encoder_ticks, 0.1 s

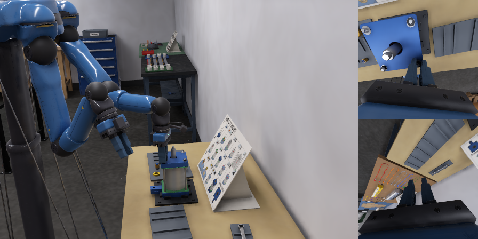R joints 40 4 140 0 -113 -1, 382 -470 332, 39 -33 -86, 64 77 -1, 19. L joints -45 46 49 0 -94 -153, 505 -215 186, 0 0 -100, -31 -95 0, 12. Torso joints 845. Base. Camera 504 -1656 843, 5 95 -32, 100 -6 -3
2502,2093,3638,2046,766,2042,19,1533,2569,2601,2049,975,310,12,845,0,0,2048

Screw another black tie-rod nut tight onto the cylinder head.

2501,2093,3638,2046,766,2042,19,1534,2570,2598,2049,976,252,27,845,0,0,2048
